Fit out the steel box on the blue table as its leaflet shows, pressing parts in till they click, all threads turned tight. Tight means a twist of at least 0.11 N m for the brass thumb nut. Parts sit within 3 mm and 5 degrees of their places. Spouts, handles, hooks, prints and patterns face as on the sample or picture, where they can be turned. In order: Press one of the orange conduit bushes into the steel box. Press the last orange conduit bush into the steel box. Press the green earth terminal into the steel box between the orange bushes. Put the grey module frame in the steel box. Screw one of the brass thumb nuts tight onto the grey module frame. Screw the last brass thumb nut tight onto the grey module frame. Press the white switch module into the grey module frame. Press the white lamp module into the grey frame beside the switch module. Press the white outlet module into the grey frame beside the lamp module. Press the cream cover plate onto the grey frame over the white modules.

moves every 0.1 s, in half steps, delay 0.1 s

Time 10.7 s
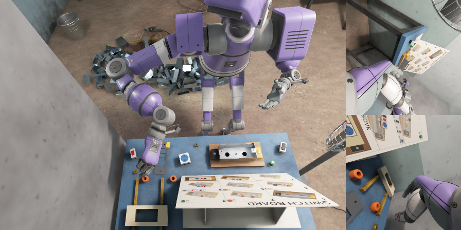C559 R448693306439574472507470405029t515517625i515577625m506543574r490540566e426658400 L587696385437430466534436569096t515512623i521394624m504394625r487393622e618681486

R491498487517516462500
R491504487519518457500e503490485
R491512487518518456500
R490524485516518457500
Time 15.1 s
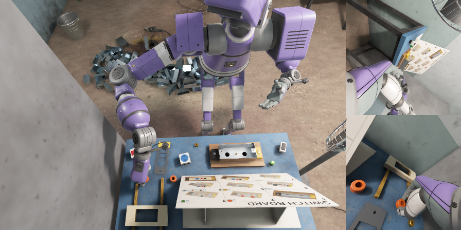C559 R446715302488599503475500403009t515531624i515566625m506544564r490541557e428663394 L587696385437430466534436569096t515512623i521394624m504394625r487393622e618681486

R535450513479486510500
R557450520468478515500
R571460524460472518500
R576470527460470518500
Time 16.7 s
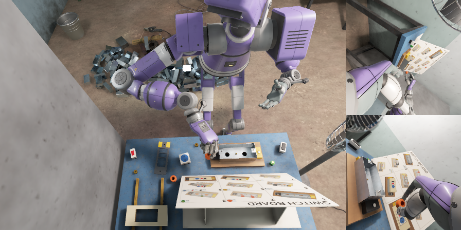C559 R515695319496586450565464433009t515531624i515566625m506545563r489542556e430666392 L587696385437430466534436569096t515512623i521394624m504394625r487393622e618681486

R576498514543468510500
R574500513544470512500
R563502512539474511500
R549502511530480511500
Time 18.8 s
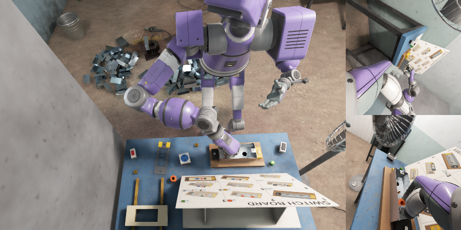C559 R533712325495599489586498448008t517532624i515565625m506545563r489543555e445669370 L587696385437430466534436569096t515512623i521394624m504394625r487393622e618681486

Rt502538481
hold
R502506499
R502512499
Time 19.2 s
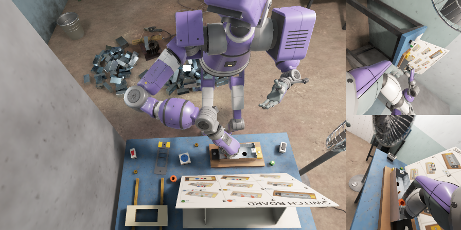C559 R533712325495599489586498448008t517532624i515565625m506545563r489543555e445669370 L587696385437430466534436569096t515512623i521394624m504394625r487393622e618681486

R500516500
R500520500
R499526498
R499528498503500500500t505539480i508462480
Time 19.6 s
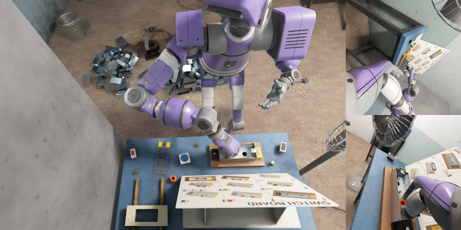C559 R534713325496599488586497448008t516532624i515565625m506545563r489543555e445670370 L587696385437430466534436569096t515512623i521394624m504394625r487393622e618681486

R499532498
R499534498
hold
R497536500
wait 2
R500500497t502521493i504479493
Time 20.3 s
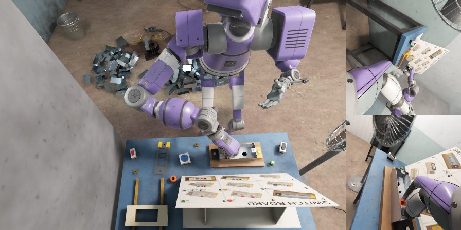C559 R534713325496599488586497449008t516532624i515565624m506545563r489543555e445670370 L587696385437430466534436569096t515512623i521394624m504394625r487393622e618681486

R502496499t500499500i500499500
R504488499i500501500
R507470502t499499500
R510442499t499500499i500502499
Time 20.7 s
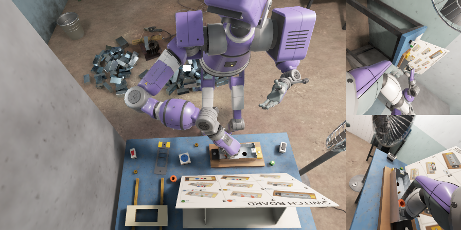C559 R534712325495599490586499448012t516529624i515566625m506545563r489543555e446669370 L587696385437430466534436569096t515512623i521394624m504394625r487393622e618681486

R504428499499502498500t500498500i500503500
R473442499493514495500t500496500i500501500m500500502r500499502
R435462498488528492500t500496501m500499506r500499505
R412482496484538490500i500500501m500498507r501498508
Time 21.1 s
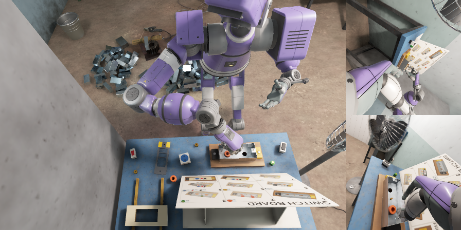C559 R533700324496599487583496445014t516528624i515568625m506545563r489543556e444664369 L587696385437430466534436569096t515512623i521394624m504394625r487393622e618681486

R403494491482544489500t499498500m500498505r501498507e435482587
R400500485482546489500m500499504r500499505
R401500480484548487500
R408504476491548487500m500500502r500500502
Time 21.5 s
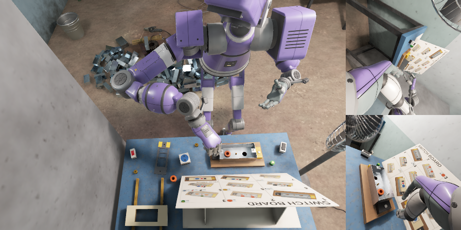C559 R513697322499597475561481423016t515524624i515569626m506542570r490540564e431661387 L587696385437430466534436569096t515512623i521394624m504394625r487393622e618681486

R411504471498550486500m500501502
R416506464507550486500
R424506460511550485500
R434508457517546486500m500501502
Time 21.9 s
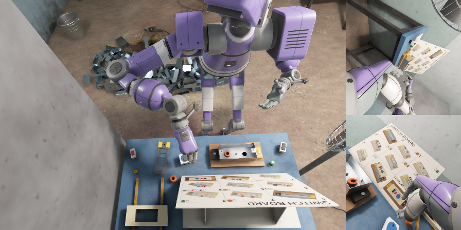C559 R493698316499597474527475407017t515524624i515569626m506543573r490540566e426658397 L587696385437430466534436569096t515512623i521394624m504394625r487393622e618681486

R441510456521546485500
R448514452524544485500
R455518451524542488500e521508453
R467522462521532490500
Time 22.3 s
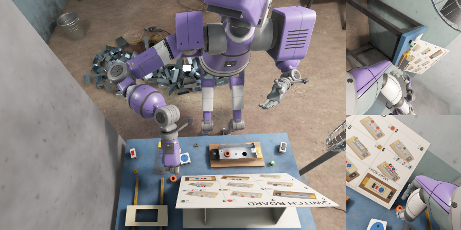C559 R480700307504599488492488401017t515524624i515569626m506543574r490540566e428660392 L587696385437430466534436569096t515512623i521394624m504394625r487393622e618681486

R481522474513522494500
R490514488
R497506497
R500502500500500500500
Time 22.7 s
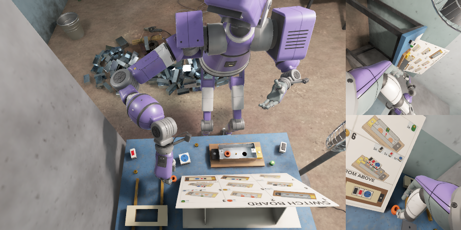C559 R476704301509600498474500403017t515524624i515569626m506543574r490540566e431661386 L587696385437430466534436569096t515512623i521394624m504394625r487393622e618681486

hold
hold
R502516499t500497501i500503500
R503534500i500504500
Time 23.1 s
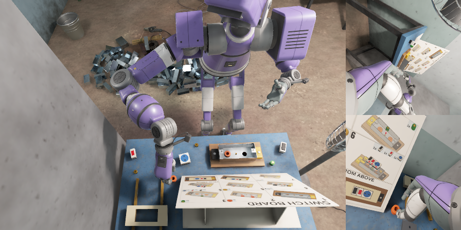C559 R475704301509600498474500403017t515524624i515569626m506543574r490540566e432661386 L587696385437430466534436569096t515512623i521394624m504394625r487393622e618681486

R501542502t500497500
R500542500
R500532500
R500522500
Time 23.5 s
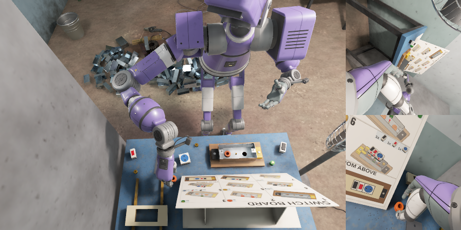C559 R476712301509600498474500403022t515521624i515573626m506544574r490540566e432664386 L587696385437430466534436569096t515512623i521394624m504394625r487393622e618681486

R500510500
hold
R500500500
hold
Rt500503500i500496500
Rt500505500i500494500
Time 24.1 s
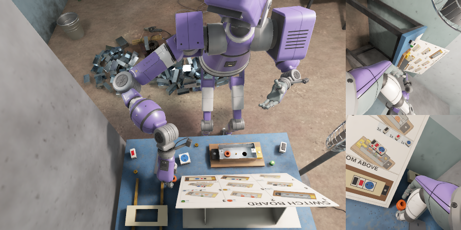C559 R476715301509600498474500403023t515521624i515573626m506544574r490540566e432665387 L587696385437430466534436569096t515512623i521394624m504394625r487393622e618681486

R497500500t500505500i500494500
Rt500504500i500494500
Rt500504500i500494500
Ri500494500
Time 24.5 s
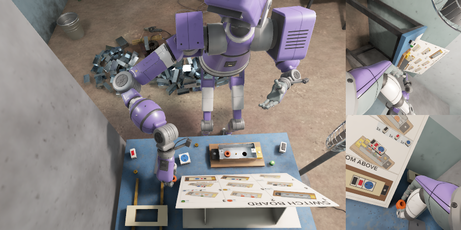C559 R476715301509600498474500403014t515526624i515566626m506544574r490540566e432665387 L587696385437430466534436569096t515512623i521394624m504394625r487393622e618681486

R501496502498502501500t500501500i500497499
R507476508494504502500t501508498i501491497m500500498r500500499
R514452517489506502500t501516495i502484494m500500497r500500497
R533442532477514501500t502521494i503481493
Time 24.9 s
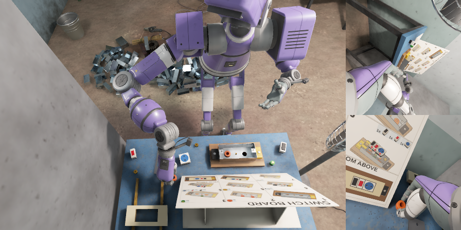C559 R476713301508600496473498404012t515526624i515563626m506544574r490540566e432665387 L587696385437430466534436569096t515512623i521394624m504394625r487393622e618681486

R552444548466524500500m500500497r500500497
R568454555462528499500t502520494i503481493m500500497r500500497
R581464554464530492500m500500497e528538471
R586476548474528485500m500500497r500500497e551550449
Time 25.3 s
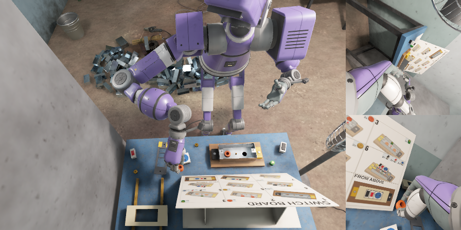C559 R486701310505596473459477412011t515528624i515562625m506544570r490540562e432666389 L587696385437430466534436569096t515512623i521394624m504394625r487393622e618681486

R588482541483526483500e563556435
R567490526492520488500m500500497r500501497
R547496515501512492500
R533498508505508493500m500500497r500501498
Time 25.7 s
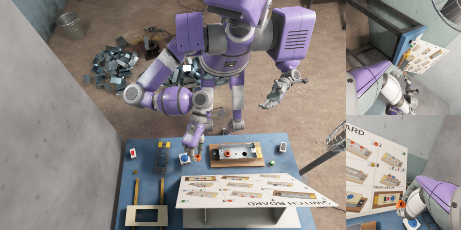C559 R503696318508590458440470425011t515528624i515562625m507544567r490541559e443676377 L587696385437430466534436569096t515512623i521394624m504394625r487393622e618681486

R531498508503508495500e529500467
R538498507503506495500m500500497r500501498e523464454
R538498507505506493500e515410437
R545498509509510492500e532370420
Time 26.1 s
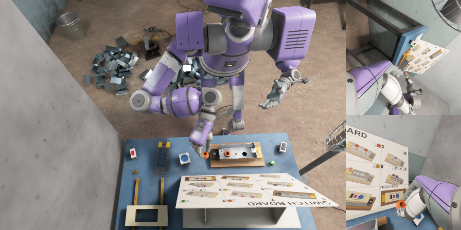C559 R510696320510591459435475428011t515528624i515562625m507544564r490542557e449675369 L587696385437430466534436569096t515512623i521394624m504394625r487393622e618681486

R557494511515516493500e562368415
R573492511519518492500e585400427
R587494509526520493500e604426437
R599498507531520497500e619444445
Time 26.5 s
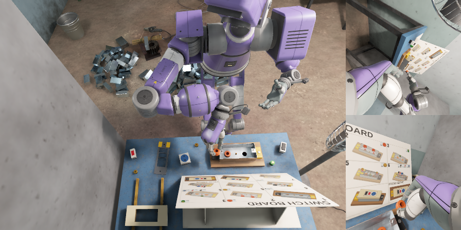C559 R523695322512593466427485433011t515528624i515562625m507544563r490542556e461651353 L587696385437430466534436569096t515512623i521394624m504394625r487393622e618681486

R600500506531520502500e621454460
R595500506531518505500e620456474
R574504503524514506500e595460487
R552506503515510505500e571474494
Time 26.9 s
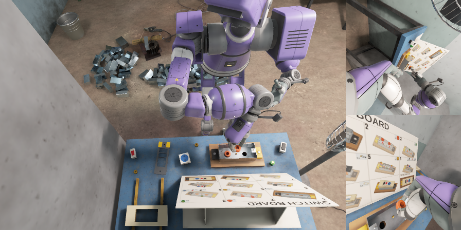C559 R543695324507599486418498443011t515528624i515562625m507544563r490542556e487640344 L587696385437430466534436569096t515512623i521394624m504394625r487393622e618681486

R525502502507504502500e533490498
Re506496500
hold
hold
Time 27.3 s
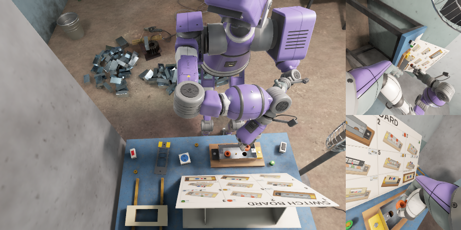C559 R550696325504600493415500447011t515528624i515562625m507544563r490542556e497636343 L587696385437430466534436569096t515512623i521394624m504394625r487393622e618681486

hold
hold
hold
R499522498t502524492i504477491m500501500e500498500
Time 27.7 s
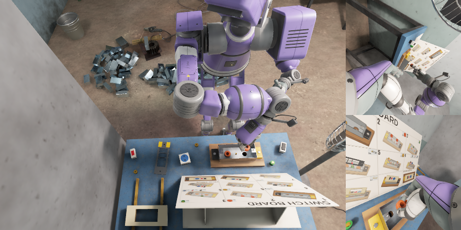C559 R550696325505600493415500447011t515528624i515562625m507544563r490542556e497636343 L587696385437430466534436569096t515512623i521394624m504394625r487393622e618681486

R497544500500500497500t504536484i507465483m500501501r500501501e500498500
R499552498t505540481i508462479e502510499
R502550499499500498500t505541480i508461478r500501500
R507542499499500498500m500500499
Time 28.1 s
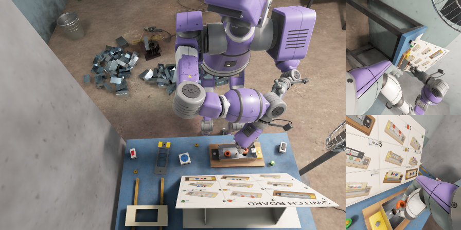C559 R550705325506600493415501447010t515529624i515562625m507545563r490543556e497637343 L587696385437430466534436569096t515512623i521394624m504394625r487393622e618681486

R510532499t506540480i508460477
R508524501
R504520502
R500512500
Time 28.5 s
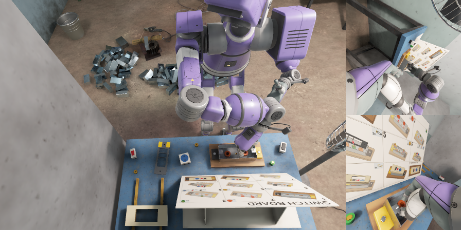C559 R551711325507599492415501447009t512530623i516563625m507545562r490544556e499642343 L587696385437430466534436569096t515512623i521394624m504394625r487393622e618681486

hold
hold
hold
R499504498
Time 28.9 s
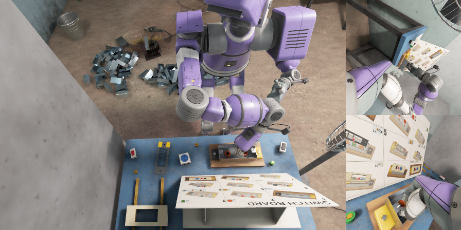C559 R552712325507599492415501447009t512530624i516562625m507545562r490544556e499642343 L587696385437430466534436569096t515512623i521394624m504394625r487393622e618681486

R499510498t510540480
R500514500
R500518500
R499522498
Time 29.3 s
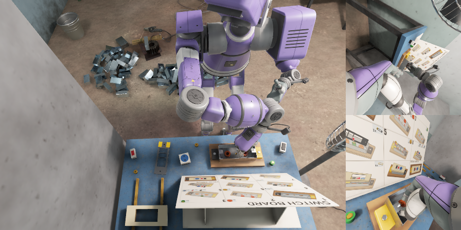C559 R552713325507599491415501447009t514529624i516562625m507545562r490544556e499643343 L587696385437430466534436569096t515512623i521394624m504394625r487393622e618681486

R499524498
R499528498t507540480
R499528498
R497530500
hold
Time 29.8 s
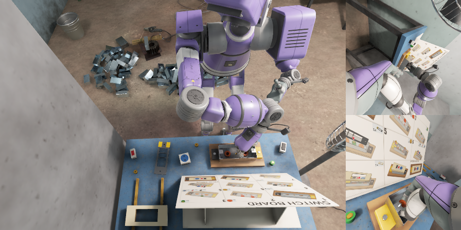C559 R552714324507599491415501447010t513529623i516562625m507545562r490544556e500644343 L587696385437430466534436569096t515512623i521394624m504394625r487393622e618681486

R498530501
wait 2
R500500497t503522493i503478492
R502496499t500499500i500499500
R500490500i500501500
R496472501t501499500i501501500
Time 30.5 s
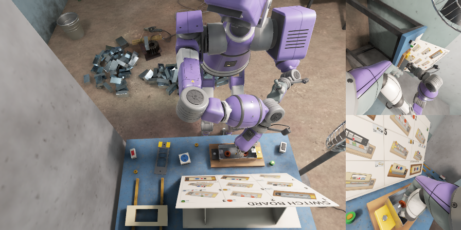C559 R552713324507599492415501447011t512528624i515562625m507545562r490544556e499643343 L587696385437430466534436569096t515512623i521394624m504394625r487393622e618681486

R491448502t501499500i501501500
R494434500t500498500i500503500e493446504
R518440490501494502500t501497500i500504500m500499503r500499503e518438506
R550452481501488502500i499504500m500499506r500497506e542454506
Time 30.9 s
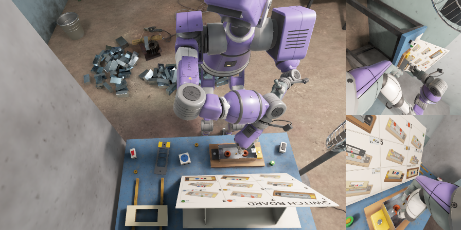C559 R550703324507599492415501447014t513526624i516564625m507545562r490544556e497637343 L587696385437430466534436569096t515512623i521394624m504394625r487393622e618681486

R576476475501484502500t502499501r500497507
R587498470501480502500i499502500m500500506r500498506e568524502
R590514467501478502500m499500506r500500504e569562501
R585524470500480503500m499500502r500500503e563572506
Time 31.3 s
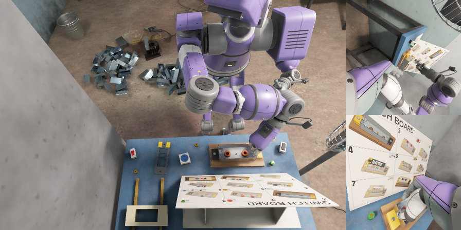C559 R564697320506600494422501438017t514524624i515568625m507544568r490540563e509633344 L587696385437430466534436569096t515512623i521394624m504394625r487393622e618681486

R560534480500486503500m500500502e552554508
R536532487498492501500m500500502
R515522495
Rm500500502
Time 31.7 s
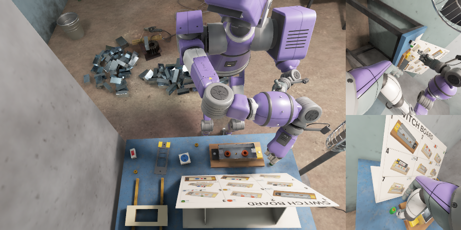C559 R578703315504600495429500430018t515524625i515569625m506543572r490540566e520644345 L587696385437430466534436569096t515512623i521394624m504394625r487393622e618681486

hold
hold
R500502500
hold
hold
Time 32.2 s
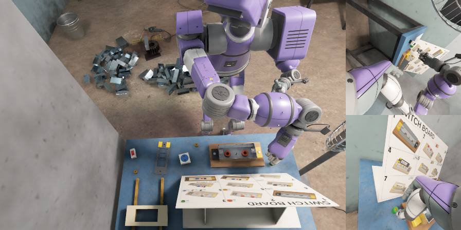C559 R578704315505600495429500430018t515524625i515569625m506543574r490540566e521645346 L587696385437430466534436569096t515512623i521394624m504394625r487393622e618681486

hold
R499520498502498499500t500504500i500498500e497522500
R497540500t501510498i501492498m500500499r500500499e493544501
R497550500t500504499i500497499m500501500r499500500e497554503
R500546500t500498500i499501500r500500501e500550506
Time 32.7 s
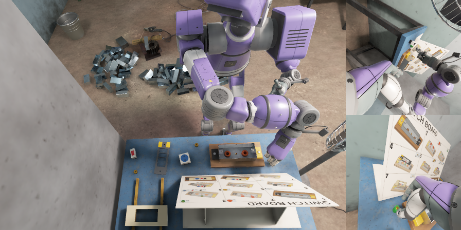C559 R578708315505600495430500429013t515528624i515567625m506543574r490540566e520650346 L587696385437430466534436569096t515512623i521394624m504394625r487393622e618681486

R500536500i499504501m500500501r500500501e500538506
R500524500e503518503
R500514500
hold
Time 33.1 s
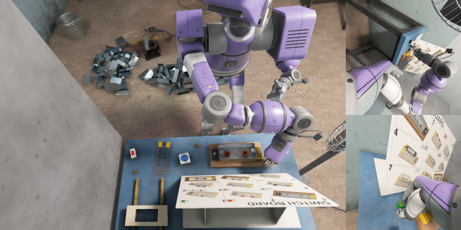C559 R578716315505600495430500429015t515526624i515568625m507544574r490540566e520657347 L587696385437430466534436569096t515512623i521394624m504394625r487393622e618681486

hold
Rt500503500i500498500
Rt500505500i500496500
Rt500505500
Rt500505500i500496500
Rt500504500i500496500
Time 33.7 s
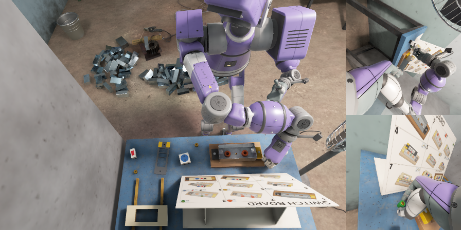C559 R578717315505600495430500429010t515530624i515565625m507543574r490540566e520657347 L587696385437430466534436569096t515512623i521394624m504394625r487393622e618681486

Rt500504500i500496500
Rt500504500i500496500
Rt500502499i500498499
Rt501507497i501493497m500500498r500500498
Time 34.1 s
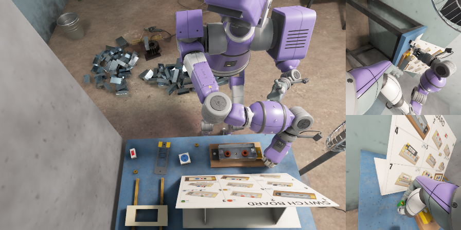C559 R578717315505600495430500429005t515533625i515562626m507543574r490540566e520657347 L587696385437430466534436569096t515512623i521394624m504394625r487393622e618681486

Rt501513496i502488496m500500497r500500497
Rt501514496i502487496
Rt501513496m500500497r500500497
Rm500500497r500500497
